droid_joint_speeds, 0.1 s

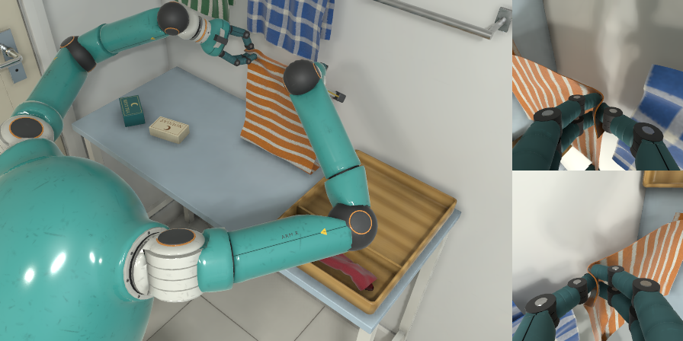R joints 103 59 -31 105 -121 82 50, 666 -116 276, 75 32 -58, -61 0 -79, 0, tips 0 -8 146, 12 1 146, -12 1 147. L joints 112 64 -44 105 -117 74 56, 666 97 281, 75 -34 -57, 60 -1 80, 0, tips 0 4 146, 12 -5 148, -12 -5 147. Torso joints 312. Base. Camera -224 -683 966, 56 47 -68, 65 -76 1

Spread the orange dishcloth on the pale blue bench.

[-0.23, 0.18, 0.18, 0.65, 0.27, 0.32, 0.48, 1.00, 0.000, 0.000, 0.000, 0.000, 0.000, 0.000, 0.000, 0.000, 0.000, -0.18, 0.22, 0.14, 0.67, 0.23, 0.28, 0.46, 1.00, 0.000, 0.000, 0.000, 0.000, 0.000, 0.000, 0.000, 0.000, 0.000, 0.000, 0.000, 0.000, 0.00]
